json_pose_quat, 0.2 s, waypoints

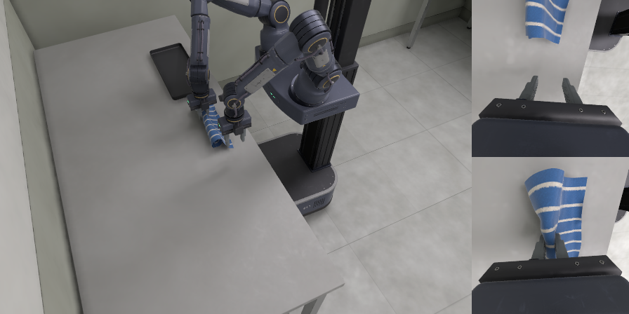R 471 8 47, 0 1 -100, -100 -1 0, 17. L 427 251 132, 0 0 -100, -100 -1 0, 50. Base. Camera 753 1098 1195, -22 -57 -79, -92 38 -2
{"right": {"position": [0.471, 0.008, 0.047], "rotation": [0.003, -0.709, 0.705, 0.001], "gripper": 0.017}, "left": {"position": [0.427, 0.251, 0.132], "rotation": [0.001, 0.710, -0.705, 0.000], "gripper": 0.050}, "base": [0.000, 0.000, 0.000]}

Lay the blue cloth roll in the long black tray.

{"right": {"position": [0.472, 0.005, 0.082], "rotation": [0.002, -0.709, 0.705, 0.002], "gripper": 0.013}}
